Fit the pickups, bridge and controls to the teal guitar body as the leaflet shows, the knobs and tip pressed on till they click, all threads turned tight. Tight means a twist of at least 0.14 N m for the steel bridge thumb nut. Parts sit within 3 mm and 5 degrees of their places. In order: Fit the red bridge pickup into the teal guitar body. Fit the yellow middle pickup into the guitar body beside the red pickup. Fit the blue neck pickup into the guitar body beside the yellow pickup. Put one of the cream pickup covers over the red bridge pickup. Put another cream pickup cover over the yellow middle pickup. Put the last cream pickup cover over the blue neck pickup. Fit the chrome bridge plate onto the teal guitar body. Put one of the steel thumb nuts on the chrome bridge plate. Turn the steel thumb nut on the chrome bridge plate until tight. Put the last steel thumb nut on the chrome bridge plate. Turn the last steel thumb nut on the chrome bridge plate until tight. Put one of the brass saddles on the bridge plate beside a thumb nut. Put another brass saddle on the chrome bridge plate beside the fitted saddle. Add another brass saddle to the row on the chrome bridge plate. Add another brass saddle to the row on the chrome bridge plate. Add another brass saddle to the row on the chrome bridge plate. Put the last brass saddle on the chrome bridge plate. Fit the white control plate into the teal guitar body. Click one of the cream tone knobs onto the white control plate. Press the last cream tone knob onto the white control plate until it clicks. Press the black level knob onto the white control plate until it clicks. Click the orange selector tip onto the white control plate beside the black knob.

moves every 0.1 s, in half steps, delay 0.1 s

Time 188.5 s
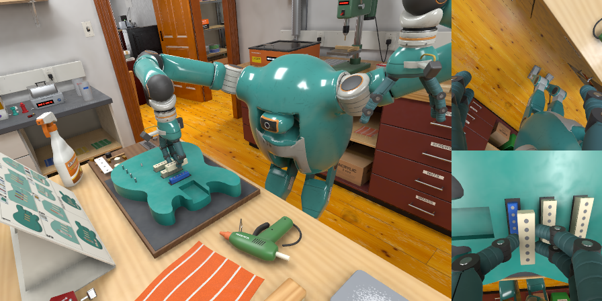C528 R452603435498600504437495577015t500484645i512516646m488515646e429542504 L591564395500600500401500514126t500575645i512426647m488426647e655536419

R505514485
R501510494
hold
R500500500
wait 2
R500502502500498502500
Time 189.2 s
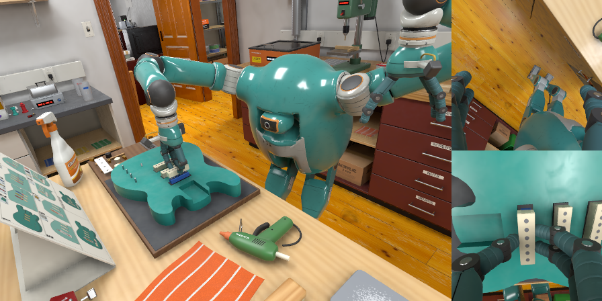C528 R453605431498600504437496578015t500484645i512516646m488515646e430543499 L591564395500600500401500514126t500575645i512426647m488426647e655536419

R500506502
R500508502500498500500
R500508500
R500508500
R500510500
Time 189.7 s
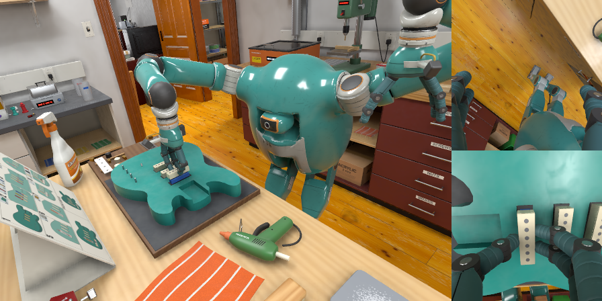C528 R453607432497600503436496577015t500484645i512516646m488515646e430544499 L591564395500600500401500514126t500575645i512426647m488426647e655536419

R500510500
R500508500
R500508500
R500508500
R500508500
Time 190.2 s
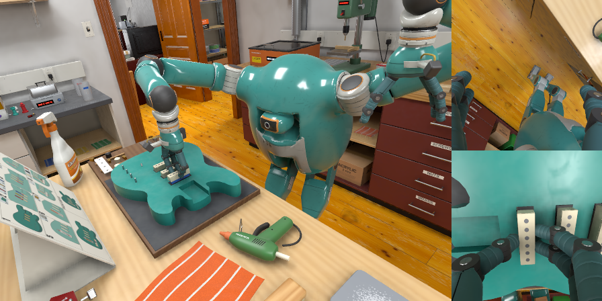C528 R453609432498600503436496577015t500484645i512516646m488515646e430545499 L591564395500600500401500514126t500575645i512426647m488426647e655536419

R500508500
R500508500
R500508500
R500506500
hold
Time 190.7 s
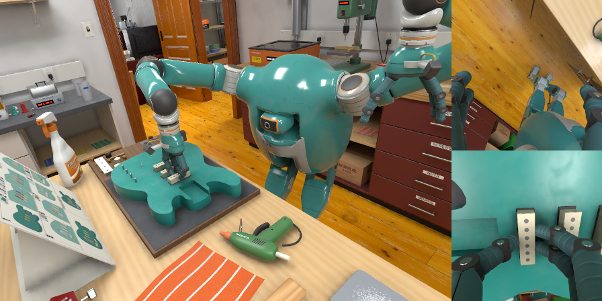C528 R452611432497600503436496577015t500484645i512516646m488515646e429546499 L591564395500600500401500514126t500575645i512426647m488426647e655536419

hold
Rt500507498i500494498m500494498
Rt500502499i500498499m500498499
Rt500499500i500501500m500501500
Rt500498500i500502500m500502500
Rt500497500i500503500m500503500
Rt500497500i500504500m500504500
Rt500497500i500503500
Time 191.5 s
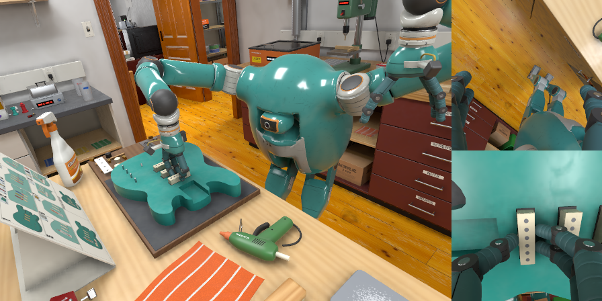C528 R453612432498600503436496577019t500482645i512518646m488517646e429546499 L591564395500600500401500514126t500575645i512426647m488426647e655536419

hold
R500498500t500498500i500501500
R500492500m500501500
R500482500
R500470500
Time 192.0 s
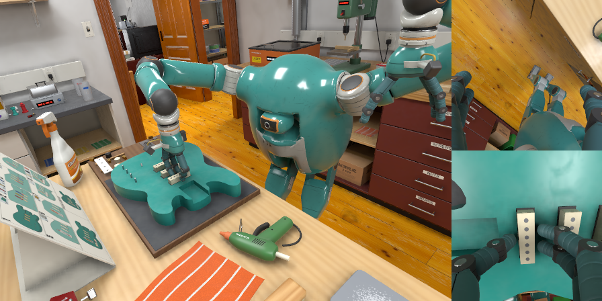C528 R453611432498600503436496577026t500478645i512521646m488521647e430546499 L591564395500600500401500514126t500575645i512426647m488426647e655536419

R500464500
R500470500
R500482500
R500492500
hold
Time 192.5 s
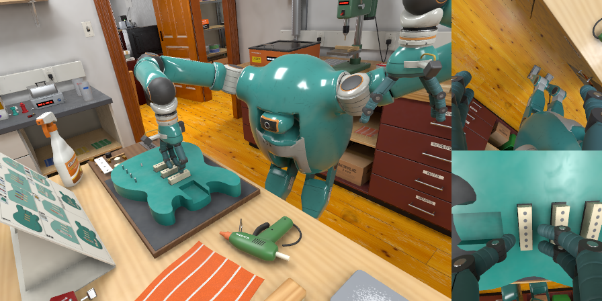C528 R453604432497600503436496577026t500478645i512521646m488521647e430543500 L591564395500600500401500514126t500575645i512426647m488426647e655536419

hold
Rt500499500i500501500
Rt500492503i500508503m500508503
Rt500478505i500524505m500524505
Rt500462504i500537503m500539503
Rt500458498i500544497m500540498
Ri500532495m500531495
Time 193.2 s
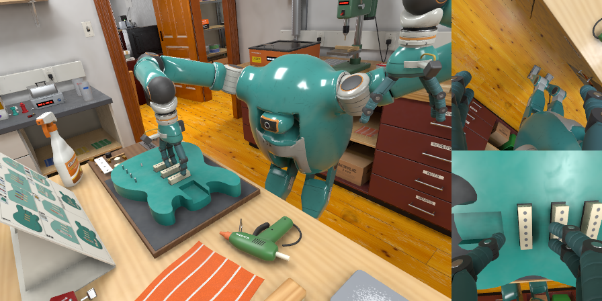C528 R453603432497600503436496577067t500458650i512542651m488542652e430543500 L591564395500600500401500514126t500575645i512426647m488426647e655536419

Rt500481495m500518496
Rt500490497i500507498
hold
R500500502t500504500i500496500m500497500
R494498511t500513500i500488500m500488500
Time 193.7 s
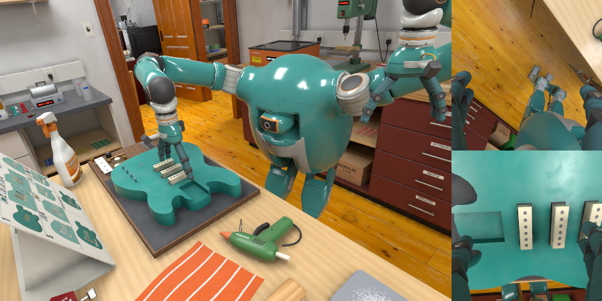C528 R453603432497600503436496577126t500424645i512574647m488574647e430543500 L591564395500600500401500514126t500575645i512426647m488426647e655536419

R486498524500502500500i500488500
R477500539500508500500t500510499i500490499m500491499e489490541
R471500550500514500500t500507500i500489500m500491499e485494554
R468500553500520500500t500506500i500489500m500490500e484500556
R468504557500526500500t500506500i500488500m500489500e486502560
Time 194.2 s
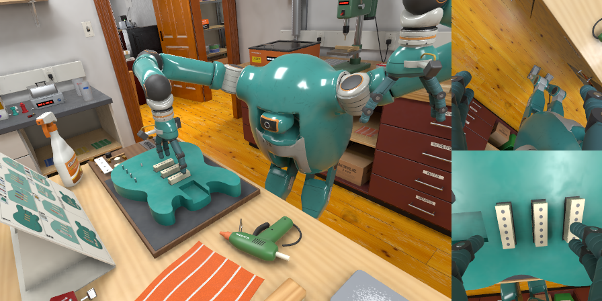C528 R448603440498600503441496581102t500439645i512558647m488559647e428542508 L591564395500600500401500514126t500575645i512426647m488426647e655536419

R468502555500532500500t500506500i500489498m500489500e489498561
R468502555500534500500t500507500i500488494m500489497
R470502556500532500500t500508500i500488488m500489492
R470504556500532500500t500509499i500488486m500488486
R468504555500534500500t500509496i500489490m500489487
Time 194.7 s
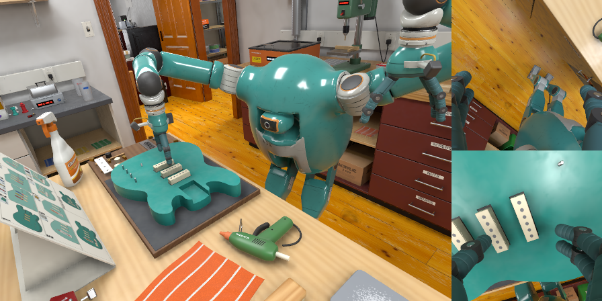C528 R440604455499600503466497594074t500449646i512538641m488541644e425542525 L591564395500600500401500514126t500575645i512426647m488426647e655536419

R468502555500534500500t500509492i500490495m500489491
R468502555500532500500t500509489i500492498m500490496
R468504555500534500500t500512487
R470504556500534502500t500510491
R470502556500532502500t500508495
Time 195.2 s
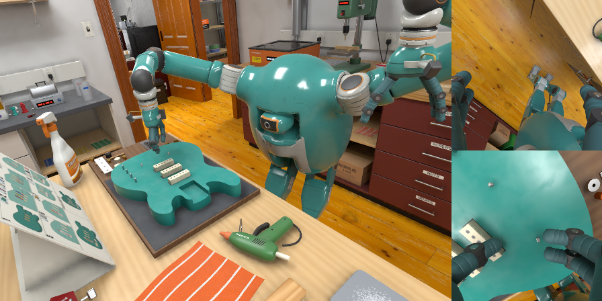C528 R431605470500600502498498600043t500465634i512524631m488525631e425544542 L591564395500600500401500514126t500575645i512426647m488426647e655536419

R470502556500532500500t500506499m500499500
R468502555500534500500t500502501
R468504555500534500500t500504500
R468502555500532502500
R470502558500532502500
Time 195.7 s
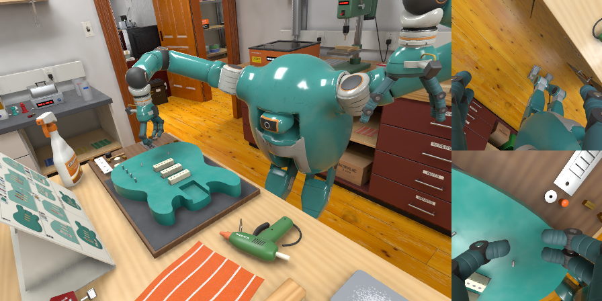C528 R422606485501600502530498595033t500473630i512523631m488523631e428547558 L591564395500600500401500514126t500575645i512426647m488426647e655536419

R470502558500534500500
R470504556500534500500
R470504554500532502500
R470508556500532502500
R470512556500532502500
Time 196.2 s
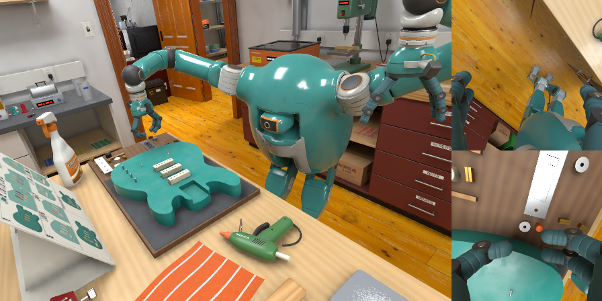C528 R414607501500600501558499581031t500476629i512523631m488523631e435549571 L591564395500600500401500514126t500575645i512426647m488426647e655536419

R471518552500530502500e519512532
R473526548500524500500
R477536539500516500500
R485546530502512500500
R491538515
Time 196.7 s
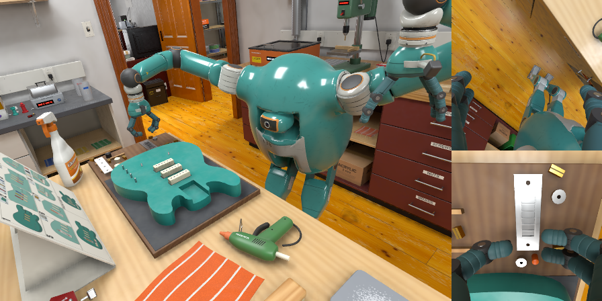C528 R406613514500600500576500565031t500476629i512523631m488523631e440551580 L591564396500600500401500514126t500575645i512426647m488426647e655536419

R497526506
R500512502
hold
R500500500
hold
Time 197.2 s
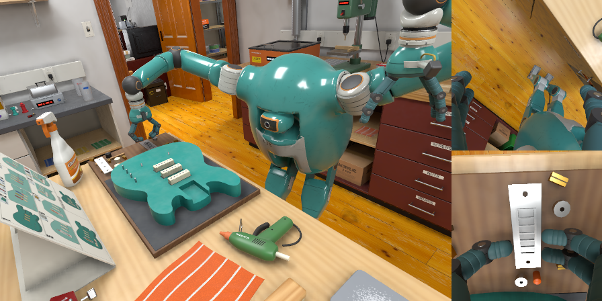C528 R405619516500600500578500563031t500476629i512523631m488523631e440551580 L591564395500600500401500514126t500575645i512426647m488426647e655536419

R500502500
R500508498
R502518498
R502528498500502502500
R502534500
R500526500
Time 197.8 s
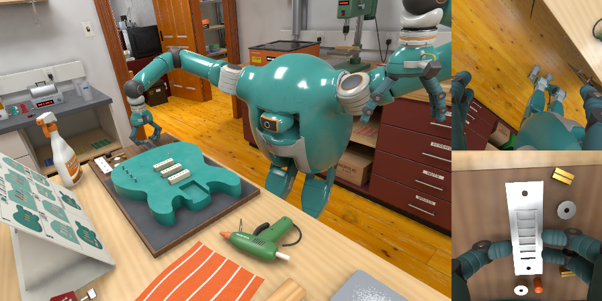C528 R405624516500600500579500562031t500476629i512523631m488523631e440551580 L591564395500600500401500514126t500575645i512426647m488426647e655536419

R500518500
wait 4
R500502500
hold
Rm500500501
Rt500504500i500495500m500496500
hold
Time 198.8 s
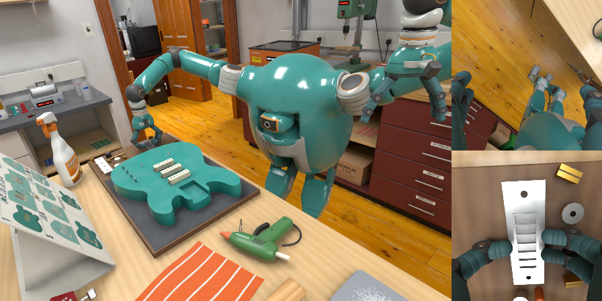C528 R405627516499600500579500562030t500476629i512523630m488523630e439551579 L591564395500600500401500514126t500575645i512426647m488426647e655536419

Rt500504500i500495500m500495500
Rt500503500i500495500m500496500
Rt500500501i500501500m500501500
Rt500499499i500499499m500500499
Rt500501498i500498498m500498499
Rt500501499i500497499
Rt500502500
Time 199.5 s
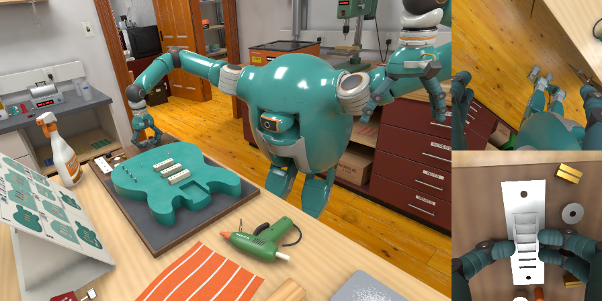C528 R405627516499600500579500562023t500479628i512519630m488519630e439551579 L591564395500600500401500514126t500575645i512426647m488426647e655536419

Ri500497500
Rm500498500
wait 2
R498500500t500502499
R498498500
R500496500i500497499m500497499
Rt500503499
Ri500497499
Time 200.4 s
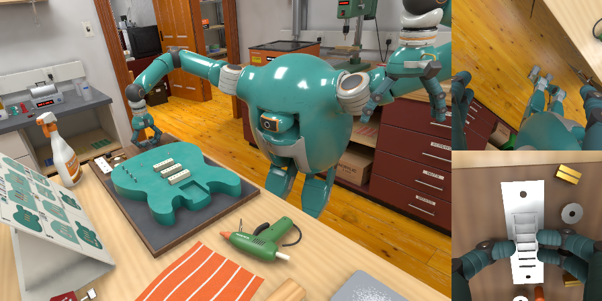C528 R405627516499600500579500562021t500480629i512518630m488518630e439551579 L591564395500600500401500514126t500575645i512426647m488426647e655536419

R500498498t500504499i500496499m500497499
Rt500505498m500496499
R500496500i500495498
R500494500t500506497m500495498
R500490500t500507497i500494497m500494498
R500484500i500493497
R500476500t500508496
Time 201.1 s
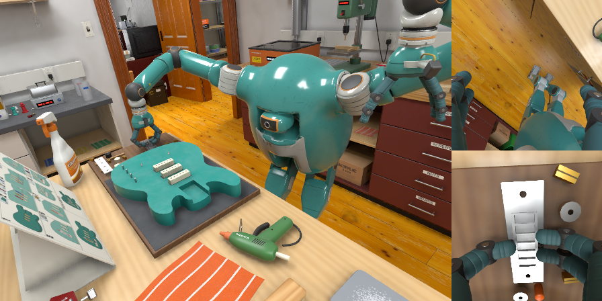C528 R405625516499600500579500562021t500480630i512518631m488518630e440550579 L591564395500600500401500514126t500575645i512426647m488426647e655536419

R500466500t500509496i500492497m500493497
R501458496500496500500
R507446483500478500500t500510494i500492496m500492496
R514438468500460498500
R519446448500444498500
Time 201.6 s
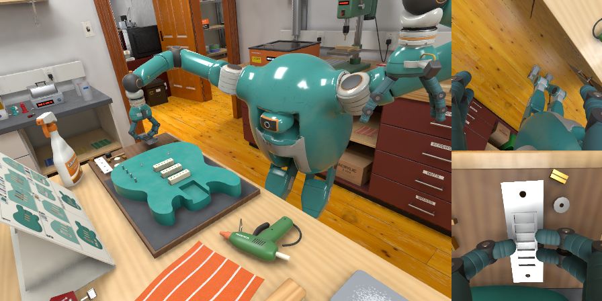C528 R406615514499600500574501567021t500480630i512517631m488517631e440550580 L591564396500600500401500514126t500575645i512426647m488426647e655536419

R523462435500434500500
R529480428500430500500
R529490424500430500500
R529496424500430500500
R529498424500430500500
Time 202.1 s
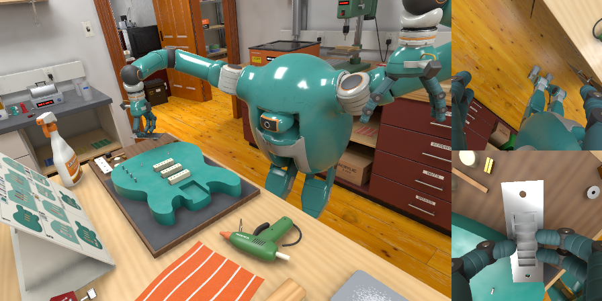C528 R413606497499600500522500598021t500480630i512517631m488517631e433548569 L591564395500600500401500514126t500575645i512426647m488426647e655536419

R531500424498430500500
R529500426498430500500e478492437
R526502431500436500500e482490440
R525504437498446500500e486492441
R524510443498458500500e488494449
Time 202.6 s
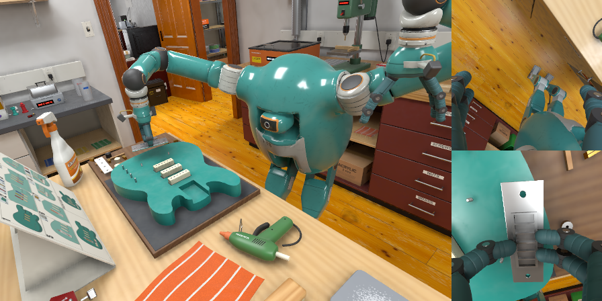C528 R421606477498600499457500590021t500480630i512517631m488517631e426546551 L591564395500600500401500514126t500575645i512426647m488426647e655536419

R521512451498474500500
R514514466500488500500
R507514483500496500500
R503508494
R500502500
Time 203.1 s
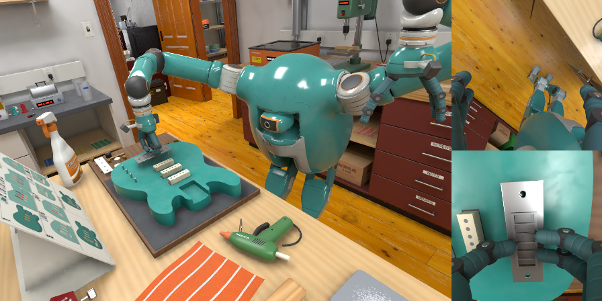C528 R426610466499600498438501578021t500480630i512517631m488517631e424545541 L591564395500600500401500514126t500575645i512426647m488426647e655536419

hold
R500500500
hold
R502502500
R502504500
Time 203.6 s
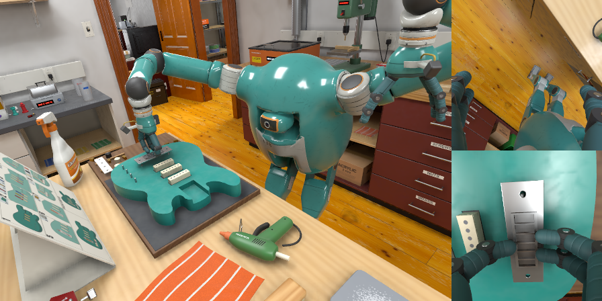C528 R426610466499600498438501578021t500480630i512517631m488517631e424546541 L591564395500600500401500514126t500575645i512426647m488426647e655536419

R502504500
R502504500
R502506500
R500508500
R500508500
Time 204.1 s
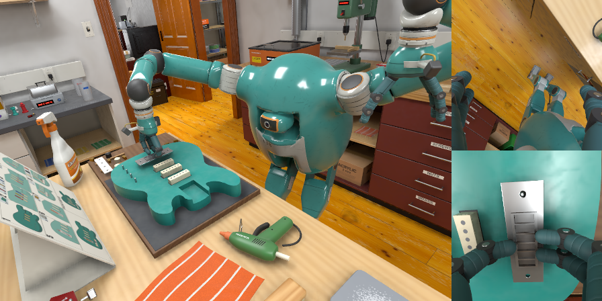C528 R426612466499600498438501578021t500480630i512517631m488517631e424546541 L591564395500600500401500514126t500575645i512426647m488426647e655536419

R500508500
R500508500
R500508500
R500506500
R500506500
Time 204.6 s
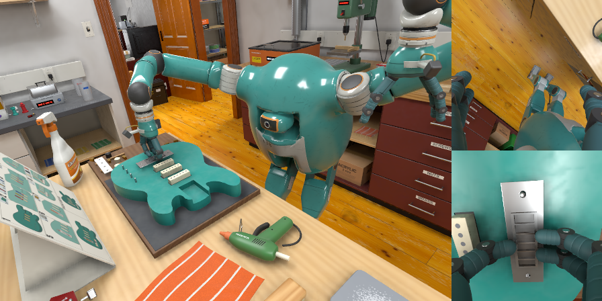C528 R426614466499600498438501578021t500480630i512517631m488517631e424547540 L591564395500600500401500514126t500575645i512426647m488426647e655536419

R500504500
hold
hold
R500500500
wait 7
Rt500508496i500494498m500495498
Rt500502499i500498500m500498500
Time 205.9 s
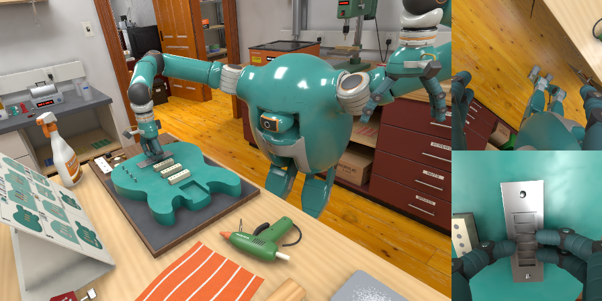C528 R426615466499600498438501578021t500480630i512517631m488517631e424547540 L591564395500600500401500514126t500575645i512426647m488426647e655536419

Rt500499500i500501500m500501500
Rt500497500i500502500m500502500
Ri500503500m500503500
Rt500498500i500503500m500503500
hold
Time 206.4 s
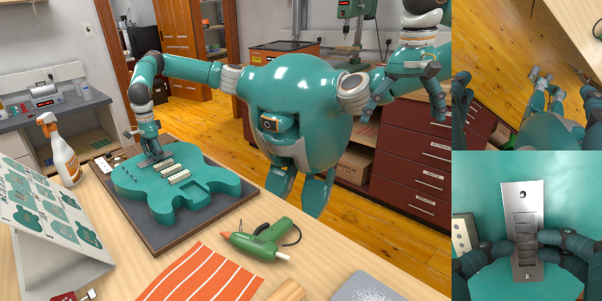C528 R426615466499600498438501578025t500478630i512519632m488519631e424547540 L591564395500600500401500514126t500575645i512426647m488426647e655536419

Rt500501500i500501499
R500498500
R500490500
R499480504500498500500
R494472523500494500500
R487470542500486500500
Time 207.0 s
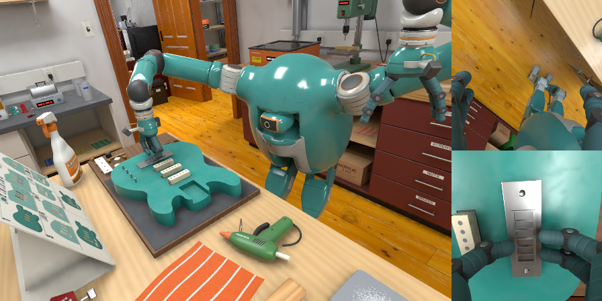C528 R426612467499600498437501578026t500478630i512521631m488521631e424546541 L591564395500600500401500514126t500575645i512426647m488426647e655536419

R482478558500466498500
R481490564502448498500
R480498568502438498500
R480502568502436498500
R481510566502436500500
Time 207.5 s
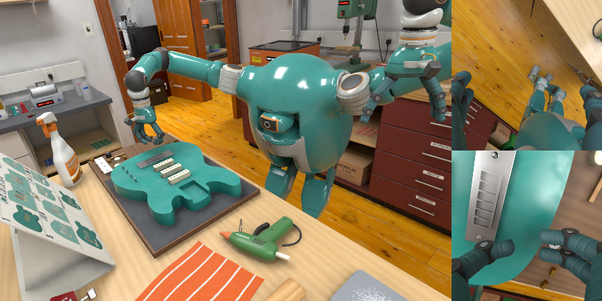C528 R421608483500600498411501545026t500478630i512521631m488521631e428547556 L591564395500600500401500514126t500575645i512426647m488426647e655536419

R482518560502440500500
R486526548504446501500
R490536535502454500500
R494540521502466500500
R496538513502476500500
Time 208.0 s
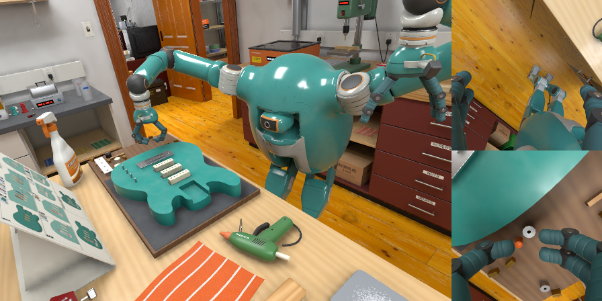C528 R417615496500600499400500497026t500478630i512521631m488521631e433548568 L591564395500600500401500514126t500575645i512426647m488426647e655536419

R497530506
R500520502500496500500
R500510500
hold
R500500500
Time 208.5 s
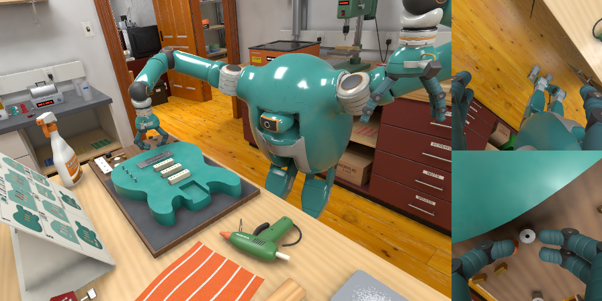C528 R416621497499600500401499488026t500478630i512521631m488521631e433549568 L591564395500600500401500514126t500575645i512426647m488426647e655536419

hold
R500502500
R500508500
R500516500
R500524500500502500500
R500530500
R500524500
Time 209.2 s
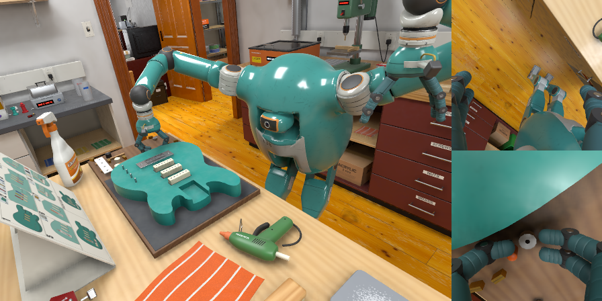C528 R416625497500600500401500489026t500478630i512521631m488521631e432549568 L591564395500600500401500514126t500575645i512426647m488426647e655536419

R500514502
R500506502
hold
Rt500501500i500499500m500499500
Rt500505500i500495500m500494500
hold
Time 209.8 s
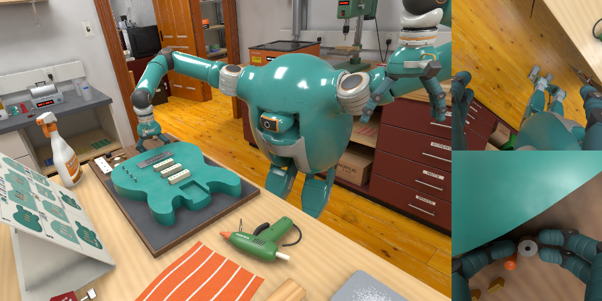C528 R416628498500600500401500489025t500479630i512520631m488520631e432550567 L591564395500600500401500514126t500575645i512426647m488426647e655536419

Rt500504500i500495500m500494500
Rt500503500i500495500m500494500
Rt500503500i500495500m500494500
Rt500503500i500495500m500494500
Rt500500499i500499499m500499499
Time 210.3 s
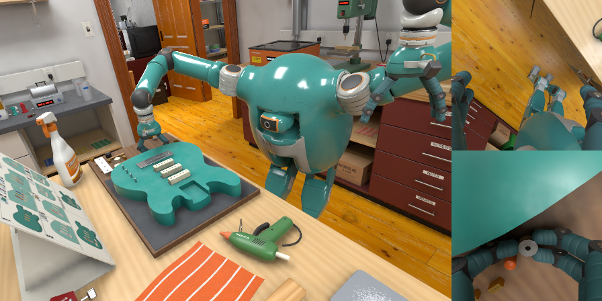C528 R416628498499600500401499489012t500484630i512514631m488512632e432550567 L591564395500600500401500514126t500575645i512426647m488426647e655536419

Rt500502497i500498498m500499498
R500502500t500504496i500497497m500497497
hold
Rt500505498i500496498m500496498
Ri500496499
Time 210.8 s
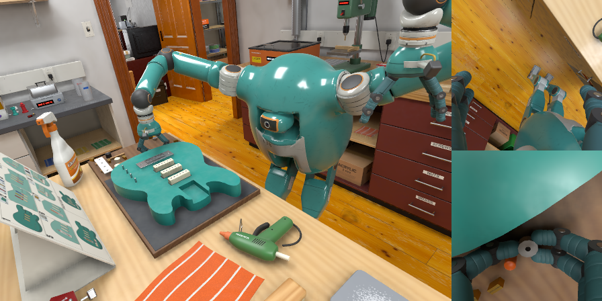C528 R416628498499600500401499489011t500484628i512513630m488511630e432550567 L591564395500600500401500514126t500575645i512426647m488426647e655536419

hold
hold
R500494500
R500488500
R500474498
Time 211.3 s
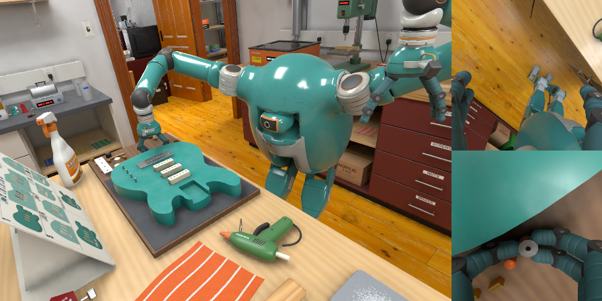C528 R416627498499600500401499489010t500485629i512513631m488511630e432550567 L591564395500600500401500514126t500575645i512426647m488426647e655536419

R501460496500498500500
R498440487500488500500
R499426471500472498500
R499432445500452498500
R499448423500438500500e473490434
